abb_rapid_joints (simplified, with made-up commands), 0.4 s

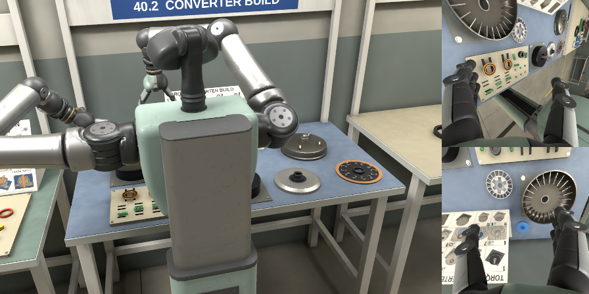R joints 131 -10 -121 67 -71 52 74, 556 71 257, 0 0 -100, 0 100 0, 126, tips 0 -75 145, 23 74 147, 0 74 147, -23 74 147. L joints 96 89 -77 127 -68 41 -135, 397 261 222, 7 -69 -72, -17 -72 68, 126, tips 0 76 145, 23 -74 147, 0 -74 147, -23 -74 147. Torso joints 681. Base. Camera -878 135 827, 87 -19 -47, -22 -97 -2
T_ROB_R: MoveAbsJ [131.1,-10.4,-121.2,66.8,-71.2,51.9,74.5], v10, fine, tool0;
T_ROB_R: g_MoveTo 126.1;
T_ROB_R: Set_thumb [0.0,-75.3,145.1];
T_ROB_R: Set_index [23.0,73.6,146.7];
T_ROB_R: Set_middle [0.0,73.6,146.7];
T_ROB_R: Set_ring [-23.0,73.6,146.7];
T_ROB_L: MoveAbsJ [96.0,89.4,-76.7,126.7,-68.3,40.8,-135.3], v10, fine, tool0;
T_ROB_L: g_MoveTo 126.1;
T_ROB_L: Set_thumb [0.0,75.7,144.9];
T_ROB_L: Set_index [23.0,-74.1,146.5];
T_ROB_L: Set_middle [0.0,-74.1,146.5];
T_ROB_L: Set_ring [-23.0,-74.1,146.5];
Set_torso [680.5];
Set_base [0.0,0.0,0.0];

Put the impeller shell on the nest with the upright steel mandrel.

T_ROB_R: MoveAbsJ [131.2,-10.5,-121.2,66.8,-71.3,52.1,74.4], v10, fine, tool0;
T_ROB_L: MoveAbsJ [119.5,77.1,-100.8,127.9,-71.4,37.1,-127.4], v300, fine, tool0;
Set_torso [679.6];
Set_base [0.0,-0.2,0.0];
